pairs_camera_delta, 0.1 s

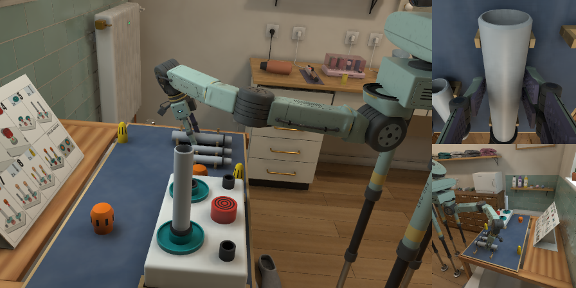R -78 -24 1265, 31 85 43, 4 -46 89, 44. Base. Camera 603, 8 -89 -46

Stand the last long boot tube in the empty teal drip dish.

position x=+0 y=+1 z=+0 rotation rx=+0.0 ry=+0.0 rz=+0.1 grip=-14 | base forward=+0 left=+0 turn_left=+0.0
